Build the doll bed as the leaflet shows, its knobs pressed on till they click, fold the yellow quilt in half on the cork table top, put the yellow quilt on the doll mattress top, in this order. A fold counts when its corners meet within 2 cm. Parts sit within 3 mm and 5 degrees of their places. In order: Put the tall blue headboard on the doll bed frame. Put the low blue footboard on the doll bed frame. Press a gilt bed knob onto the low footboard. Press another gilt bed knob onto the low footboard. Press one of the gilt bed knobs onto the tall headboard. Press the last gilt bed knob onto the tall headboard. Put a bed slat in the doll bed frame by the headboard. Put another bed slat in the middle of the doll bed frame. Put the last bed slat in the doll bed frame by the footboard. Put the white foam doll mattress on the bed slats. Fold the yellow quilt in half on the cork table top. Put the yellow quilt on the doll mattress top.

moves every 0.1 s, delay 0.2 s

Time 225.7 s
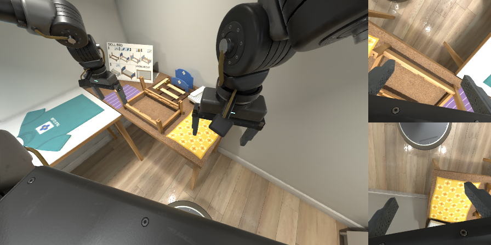C550 R523563295500600500403500526110e585482287 L420588360500600500403500526110e389491312

hold
B500500502
B500500507
B500500514
B500500522
B500500529
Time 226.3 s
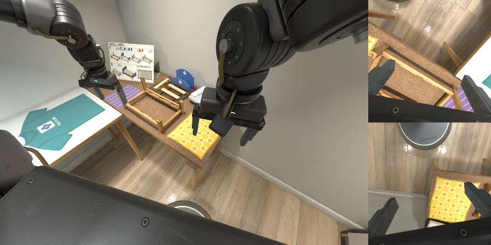C550 R523563295500600500403500526110e585482286 L420588360500600500403500526110e390491313

L498500499 B501500535
B501500542
B500500548
R499500500 B500500554
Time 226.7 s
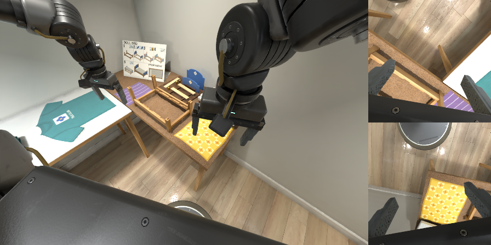C550 R523563295500600500403500526110e586482285 L420588360500600500403500526110e391491314

B501500559
B501500565
L499500500 B501500568
B501500572
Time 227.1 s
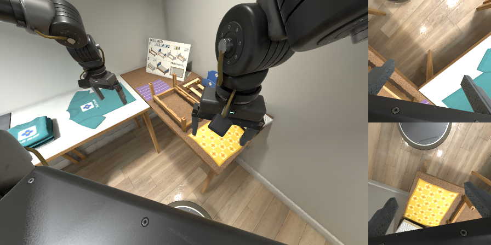C550 R523563295500600500403500526110e586482285 L420588360500600500403500526110e391491315

B501500576
B500500580
B500500583
B501500584
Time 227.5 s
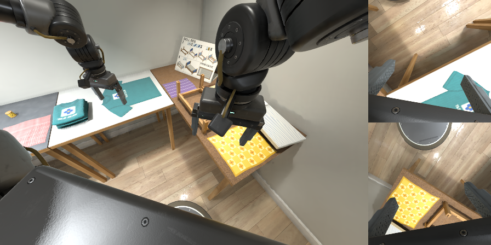C550 R523563295500600500403500526110e587482284 L420588360500600500403500526110e392491315

B501500586
L500500499 B501500586
B501500585
B501500584
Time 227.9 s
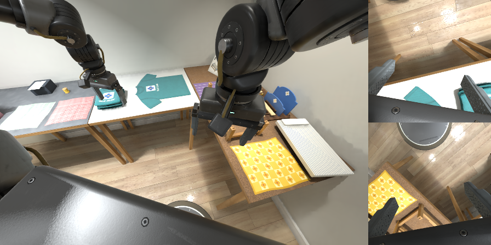C550 R523563295500600500403500526110e587482284 L420588360500600500403500526110e392491315

B501500584
B501500583
B501500580
B501500578
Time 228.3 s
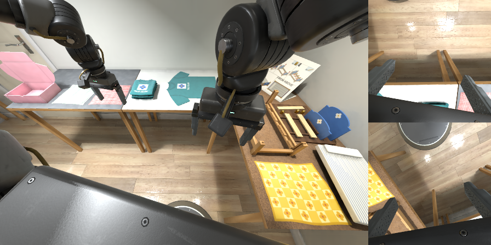C550 R523563295500600500403500526110e587482284 L420588360500600500403500526110e392491315

B500500574
L501499500 B500500569
B501500565
B501500560
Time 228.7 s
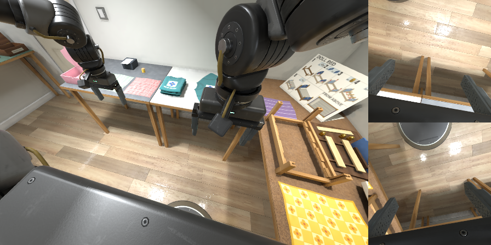C550 R523563295500600500403500526110e585482287 L420588360500600500403500526110e389491311

B501500554
L501500500 B500500548
B500500542
B500500536
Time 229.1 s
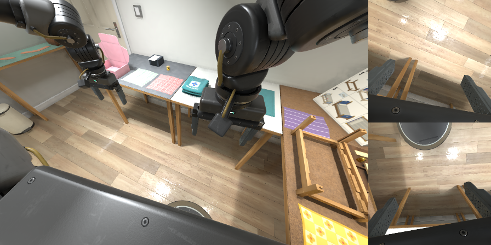C550 R523563295500600500403500526110e586482285 L420588360500600500403500526110e391491314

L501499500 B501500529
B501500523
R501500500 L502500501 B500500515
R502500500 L502500501 B500500508
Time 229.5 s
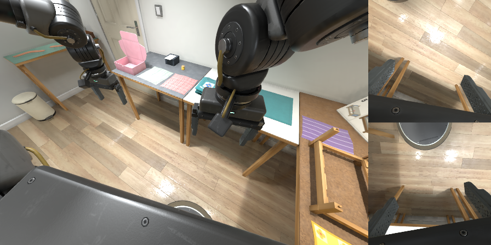C550 R523563295500600500403500526110e586482286 L420588360500600500403500526110e390491313

B502500500
B506500491
B513500481
B521500471
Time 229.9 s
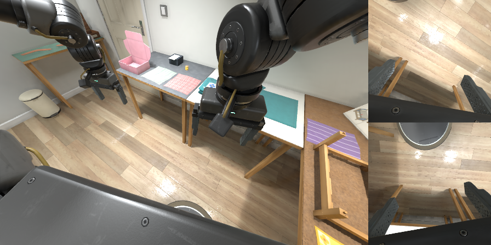C550 R523563295500600500403500526110e585482287 L420588361500600500403500526110e389491312

L503501503 B528499461
B534499452
B541498445
R502500500 L502500501 B546498439
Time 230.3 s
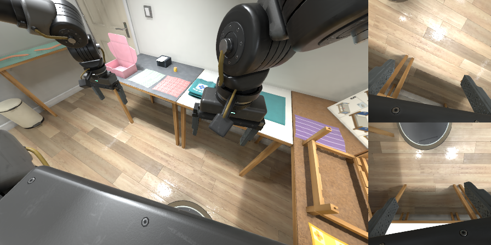C550 R523563295500600500403500526110e584482287 L421588361500600500403500526110e388491308

R502500500 B550497432
B554496426
B556496423
B559496421
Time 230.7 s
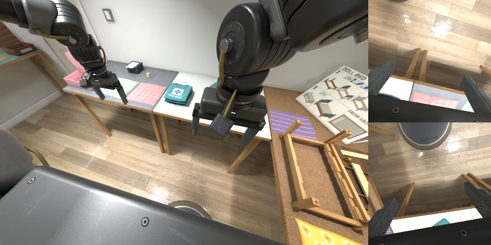C550 R523563295500600500403500526110e583482287 L421588361500600500403500526110e387491307

L502499499 B560495419
L502499500 B560495419
B559496421
B559496423
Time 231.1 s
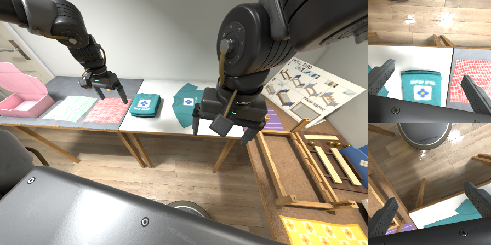C550 R523563295500600500403500526110e586482287 L421588361500600500403500526110e390491312

B555496425
B552496429
B548497436
B543497443
